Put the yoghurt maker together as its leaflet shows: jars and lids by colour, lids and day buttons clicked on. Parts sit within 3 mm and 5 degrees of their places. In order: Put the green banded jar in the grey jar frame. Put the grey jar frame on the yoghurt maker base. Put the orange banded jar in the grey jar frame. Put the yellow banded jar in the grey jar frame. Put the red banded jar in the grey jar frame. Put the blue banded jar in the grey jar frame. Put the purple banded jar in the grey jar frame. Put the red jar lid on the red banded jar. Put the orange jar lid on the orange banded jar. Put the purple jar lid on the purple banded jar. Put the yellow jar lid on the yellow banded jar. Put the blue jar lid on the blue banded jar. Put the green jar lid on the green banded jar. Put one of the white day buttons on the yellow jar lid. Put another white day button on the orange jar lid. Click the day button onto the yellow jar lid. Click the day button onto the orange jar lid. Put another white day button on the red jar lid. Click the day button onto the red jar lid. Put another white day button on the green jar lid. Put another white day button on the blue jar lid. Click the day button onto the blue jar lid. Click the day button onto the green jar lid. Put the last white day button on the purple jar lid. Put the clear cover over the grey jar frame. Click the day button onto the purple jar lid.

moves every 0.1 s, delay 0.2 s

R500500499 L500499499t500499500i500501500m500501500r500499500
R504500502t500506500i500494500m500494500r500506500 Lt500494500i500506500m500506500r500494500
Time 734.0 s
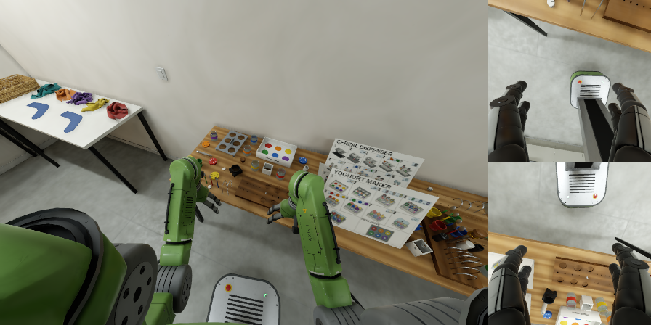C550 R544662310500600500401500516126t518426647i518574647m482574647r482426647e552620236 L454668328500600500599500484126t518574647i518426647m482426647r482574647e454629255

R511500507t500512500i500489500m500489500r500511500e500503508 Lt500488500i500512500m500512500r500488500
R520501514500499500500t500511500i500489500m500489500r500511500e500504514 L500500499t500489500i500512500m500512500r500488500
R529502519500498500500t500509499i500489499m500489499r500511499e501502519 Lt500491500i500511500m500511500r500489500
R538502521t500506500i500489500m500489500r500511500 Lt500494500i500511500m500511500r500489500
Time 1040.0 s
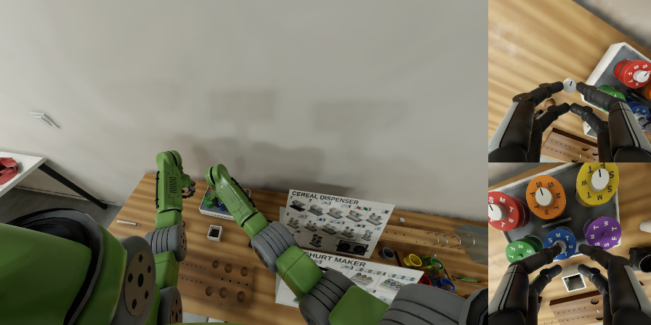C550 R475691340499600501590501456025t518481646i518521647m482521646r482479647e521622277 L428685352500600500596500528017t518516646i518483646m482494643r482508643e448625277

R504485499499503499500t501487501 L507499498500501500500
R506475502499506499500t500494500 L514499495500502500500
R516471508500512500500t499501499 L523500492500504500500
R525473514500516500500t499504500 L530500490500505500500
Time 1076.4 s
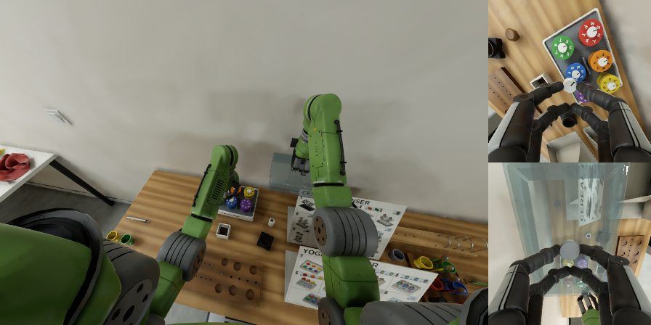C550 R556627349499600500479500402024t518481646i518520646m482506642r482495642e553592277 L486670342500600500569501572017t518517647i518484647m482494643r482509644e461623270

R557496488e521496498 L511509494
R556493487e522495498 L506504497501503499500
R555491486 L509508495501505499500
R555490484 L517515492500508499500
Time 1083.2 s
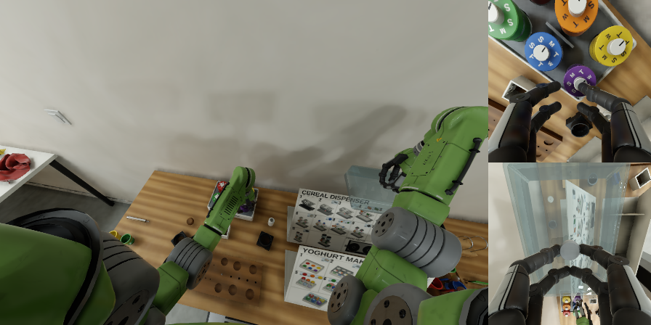C550 R628623328500600500479500402024t518481646i518520646m482506642r482495642e581588273 L500691338501600501590499543025t518520645i518479647m482479646r482520646e463631269

R491499505 L497500498499500501500
R483500511 L497495498
R472500517t500517493i500473488r500510495 L494487500t500503502
R463501521 L489480501t499500500
R455501522 L476480503t499499499
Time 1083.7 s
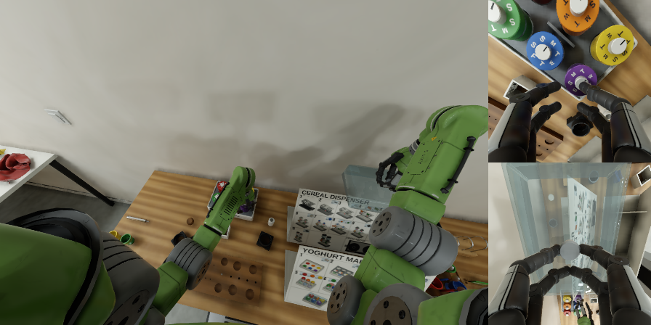C550 R623624331500600500479500402024t518481646i518520646m482506642r482495642e579588274 L500689337500600501591500542028t519522647i518479647m482479646r482520646e463630268

R450502522 L463484505t500498499
R446501520 L453486507
R444502517 L447487509t500499500
R444501514 L446485511
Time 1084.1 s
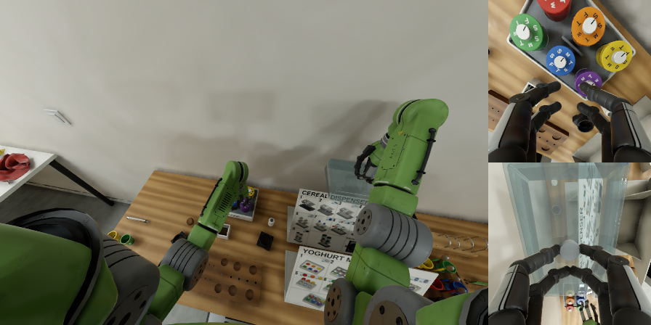C550 R608625340500600500479500402024t518481646i518520646m482506642r482495642e573590276 L491683338500600501591500542027t518522647i518479647m482479646r482520646e461628267

R444501513 L447482511
R444500511 L448481511
R443500509 L447482511
R443499508 L447484510
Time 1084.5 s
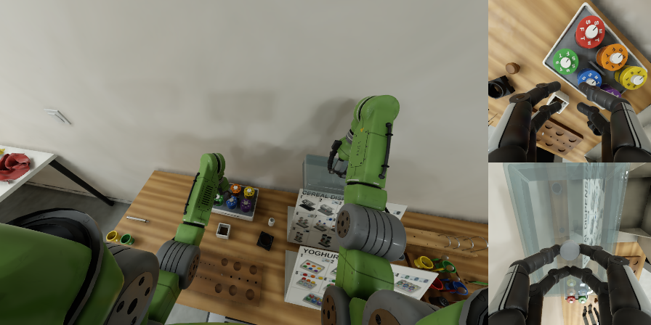C550 R582627347501600500479500402024t518481646i518520646m482506642r482495642e562592278 L467675343501600501590499543026t518521647i518479647m482479646r482520646e456624267

R443498508 L448486509
R443497508 L461490506
R444497508 L474493504
R444497508 L475492504
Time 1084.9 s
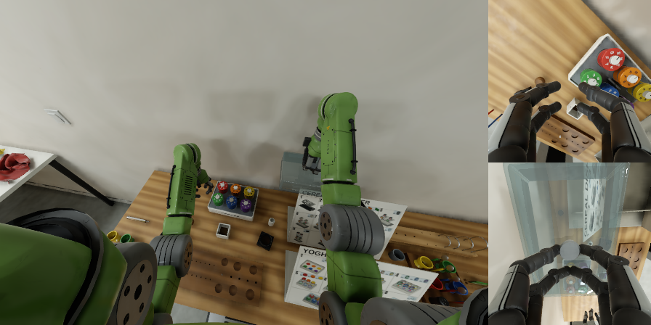C550 R559627351501600500479500402024t518481646i518520646m482506642r482495642e553592280 L446670348501600500590499543026t518521647i518479647m482479646r482520646e452620272

R445499507 L471490504
R445502506e477500510 L479492502
R445507506501501500500e477499508
R446513505e477502508
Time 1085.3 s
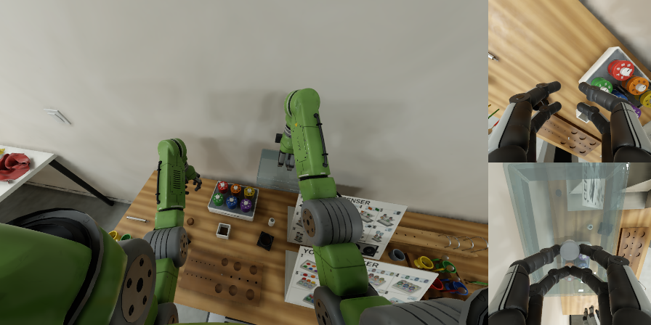C550 R538627354501600499479500402024t518481646i518520646m482506642r482495642e546591283 L436667349500600500591500542026t518521647i518479647m482479646r482520646e450618274

R449520503
R453526502e479513506 L501499499
R455530501 L501499499
R457534500
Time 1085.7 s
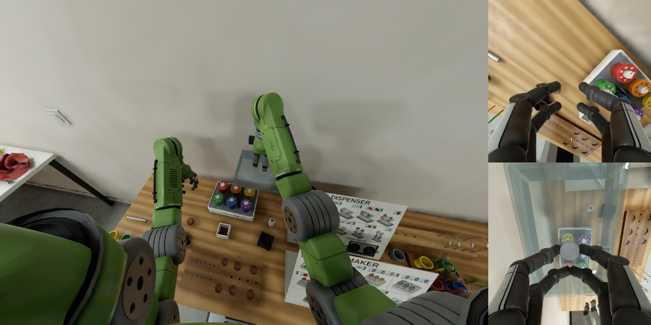C550 R513634357501600500478500402024t518481646i518520646m482506642r482495642e534594287 L434666350500600500591500543026t518521647i518479647m482479646r482520646e450617275

R459537499
R462540499
R467539498
R480525498
